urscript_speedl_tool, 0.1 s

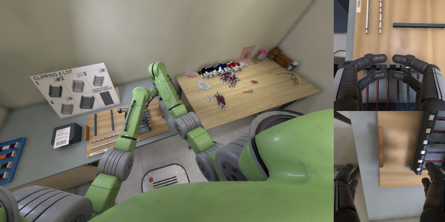R -70 617 460, -9 100 -3, -92 -10 -37, 126, tips 19 -79 144, 18 78 144, -18 79 144, -18 -78 144. L -239 636 314, -46 87 -15, -31 0 95, 8, tips 18 12 131, 18 -12 131, -18 -12 131, -18 12 131. Base. Camera 713, 0 85 53, 100 0 0

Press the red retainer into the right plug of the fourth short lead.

speedl(in_tool([-0.020, 0.237, 0.035, 0.20, 0.02, -0.09]), a=5) # right
rq_move(0) # right
set_thumb([0.000, 0.000, 0.000]) # right
set_index([0.000, 0.000, 0.000]) # right
set_middle([0.000, 0.000, 0.000]) # right
set_ring([0.000, 0.000, 0.000]) # right
speedl(in_tool([0.134, -0.117, 0.151, 0.02, -0.05, -0.01]), a=5) # left
rq_move(238) # left
set_thumb([0.000, 0.000, 0.000]) # left
set_index([0.000, 0.000, 0.000]) # left
set_middle([0.000, 0.000, 0.000]) # left
set_ring([0.000, 0.000, 0.000]) # left
set_base([0.000, 0.000, 0.00])
